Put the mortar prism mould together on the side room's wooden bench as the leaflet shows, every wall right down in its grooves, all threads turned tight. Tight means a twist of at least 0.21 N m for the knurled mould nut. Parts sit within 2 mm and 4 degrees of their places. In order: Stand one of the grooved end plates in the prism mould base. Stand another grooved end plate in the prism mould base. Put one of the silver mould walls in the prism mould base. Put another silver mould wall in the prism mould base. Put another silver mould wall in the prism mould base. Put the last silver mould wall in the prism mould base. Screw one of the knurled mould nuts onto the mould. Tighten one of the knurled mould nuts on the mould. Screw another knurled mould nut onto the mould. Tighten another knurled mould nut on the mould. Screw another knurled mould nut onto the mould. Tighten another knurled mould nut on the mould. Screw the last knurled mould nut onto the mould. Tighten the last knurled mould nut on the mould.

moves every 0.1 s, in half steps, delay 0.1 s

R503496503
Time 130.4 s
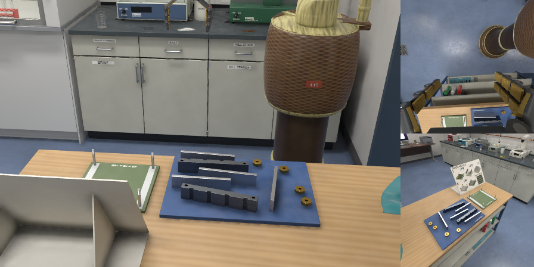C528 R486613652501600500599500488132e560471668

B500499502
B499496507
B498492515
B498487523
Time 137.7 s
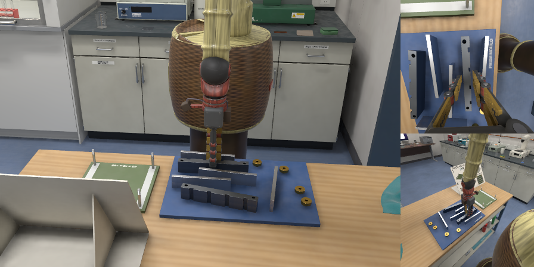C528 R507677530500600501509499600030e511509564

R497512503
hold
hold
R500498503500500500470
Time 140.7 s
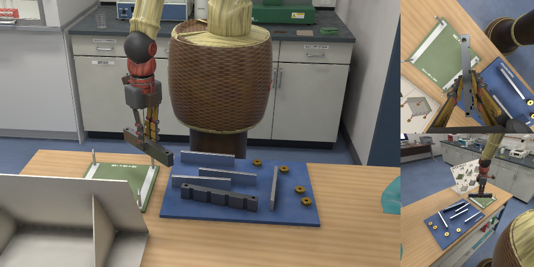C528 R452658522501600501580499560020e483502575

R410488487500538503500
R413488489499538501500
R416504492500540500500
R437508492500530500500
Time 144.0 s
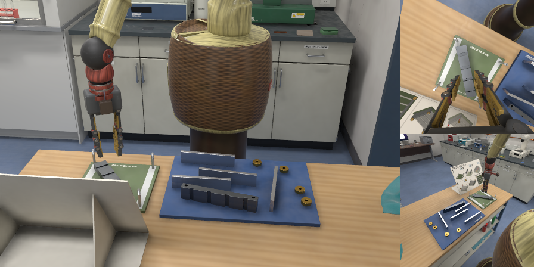C528 R432663517501600501591499542039e470513572

R508566485499480501500
R507558493499484501500
R504546498
R503534503
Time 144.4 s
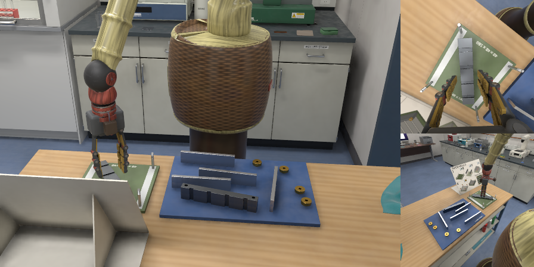C528 R433677515500600501586499552056e469523567

R503524503
R501512501
R501502499
hold
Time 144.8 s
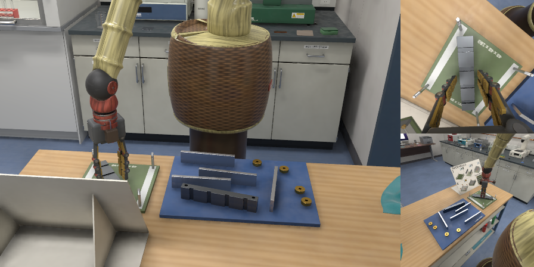C528 R433680515500600500586500551056e468526566

hold
R503498503500500500460
R503498503500498500460
R503496503500500500460
R501496501500500500500
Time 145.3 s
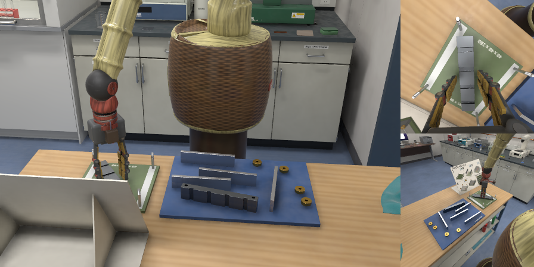C528 R433680515500600500586500552054e468526566

R501496501500500500460
R503496500500500500460
R504496501500500500460
hold
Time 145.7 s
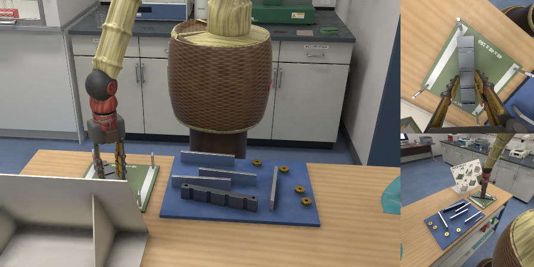C528 R433680515500600501586499552040e468526566

hold
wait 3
R503486503
R501474501500502500500
R497468500500512500500
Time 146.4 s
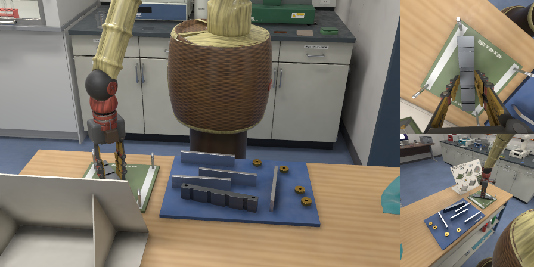C528 R433680515501600501586499551040e468525567

R494466497499524501500
R496466502499532501500
R495472503500534500500
R493478502500534500500
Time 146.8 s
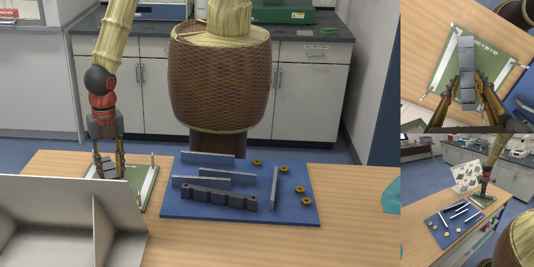C528 R432676515500600500594500535040e468522568

R493486502500534500500
R494488500500532500500
R495486503500532500500
R496488504500534500500
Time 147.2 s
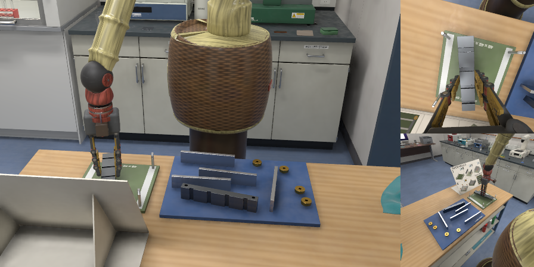C528 R430675515501600501599499511040e467522569

R495488503499532501500
R496488502500520500500
R495488503500508500500
hold
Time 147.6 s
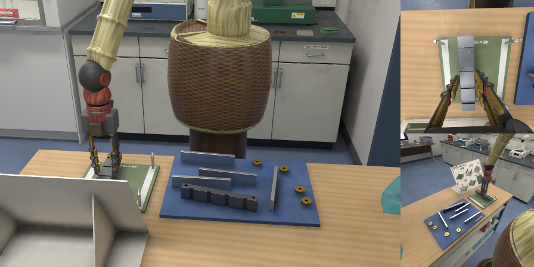C528 R429674515501600501600499492040e467523569

R500490503499502501500
R503488500
hold
hold
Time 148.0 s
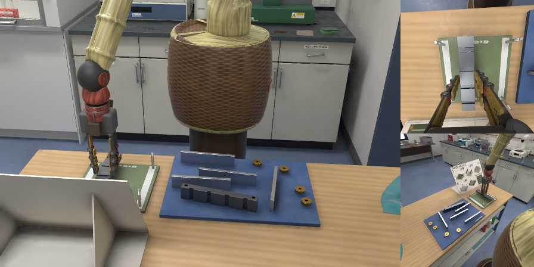C528 R428674516500600500600500491040e467522569

hold
hold
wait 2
R500492503502500515500
R499494504504500528500
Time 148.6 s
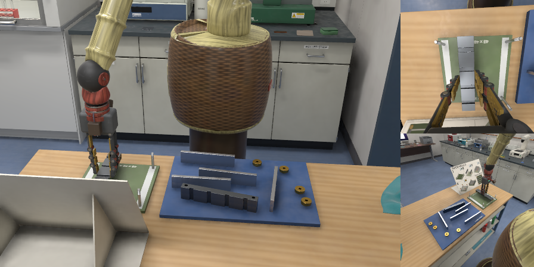C528 R428674516500600500600500491040e468522569

R501494501505500534500
R501492501503500535500
R500492500503500535500
R499492501503500535500
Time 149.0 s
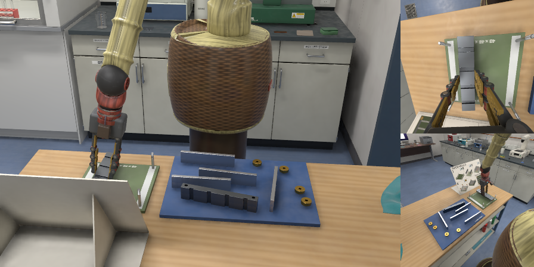C528 R427676516475597503596525491040e477523566

R499492501503500535500
R501494501503500535500
R501494501505500537500
R500494500505498537500
